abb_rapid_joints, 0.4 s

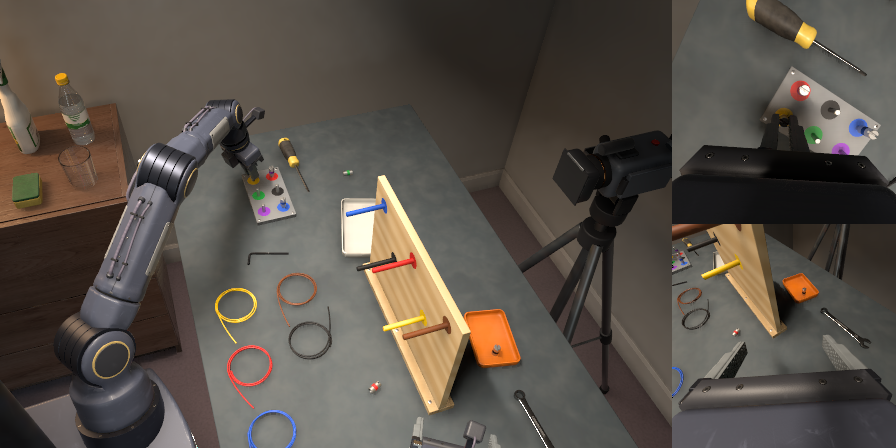R joints 1 26 -10 90 45 48 84, 590 -175 154, 46 64 -62, 81 -58 0, 110. L joints 27 43 -41 55 25 61 142, 477 660 43, 23 10 -97, 40 -92 0, 13. Torso joints 465. Base. Camera 244 -472 1123, 26 61 -75, 93 -37 2
T_ROB_R: MoveAbsJ [1.3,26.4,-9.8,89.6,45.4,47.5,84.4], vmax, fine, tool0;
T_ROB_R: g_MoveTo 109.7;
T_ROB_L: MoveAbsJ [27.2,42.7,-40.6,55.2,25.4,60.6,141.7], vmax, fine, tool0;
T_ROB_L: g_MoveTo 13.2;
Set_torso [465.3];
Set_base [0.0,0.0,0.0];

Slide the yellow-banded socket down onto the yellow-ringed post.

T_ROB_L: MoveAbsJ [27.3,42.8,-40.5,55.2,25.4,60.5,141.7], vmax, fine, tool0;
T_ROB_L: g_MoveTo 34.2;
Set_base [0.0,-0.1,0.0];
